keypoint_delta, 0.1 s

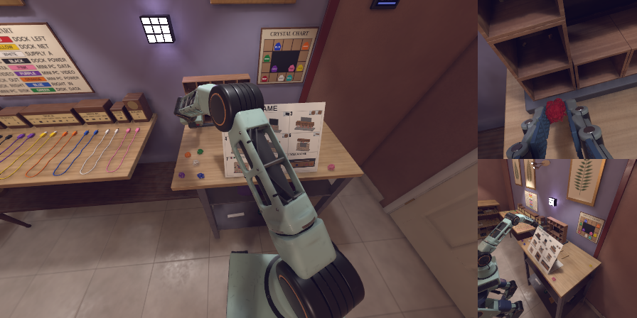R -232 528 741, -9 73 68, 99 0 13, 23. Base. Camera 586, 0 74 67, 100 0 0

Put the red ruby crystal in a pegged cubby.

R498501512514500502486500498 B500500500
